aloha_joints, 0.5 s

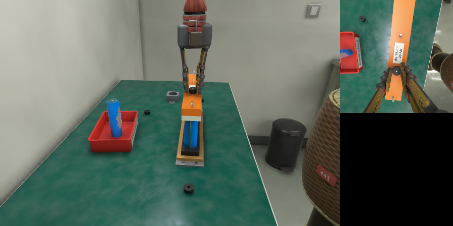R joints 28 12 26 96 0 45 -107, 512 -256 200, -1 0 -100, -98 19 1, 23. Torso joints 293. Base. Camera 725 379 444, -19 -87 -45, -98 22 -1
[0.486, 0.214, 0.456, 1.683, -0.008, 0.789, -1.865, 0.17, 0.293, 0.000, 0.000, 0.000]

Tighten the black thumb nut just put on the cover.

[0.486, 0.213, 0.460, 1.677, -0.008, 0.795, -0.752, 0.11, 0.293, 0.000, 0.000, 0.000]
